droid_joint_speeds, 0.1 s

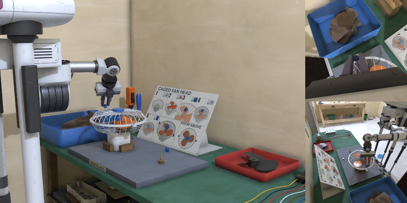R joints -86 99 90 101 116 87 -90, 693 416 215, 17 54 -83, 96 -27 2, 17. Torso joints 668. Base. Camera -232 -1105 530, 61 77 -17, 78 -62 0

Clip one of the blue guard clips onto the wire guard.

[0.01, -0.08, 0.10, -0.02, 0.10, -0.08, -0.03, 1.00, 0.000, 0.000, 0.000, 0.00]
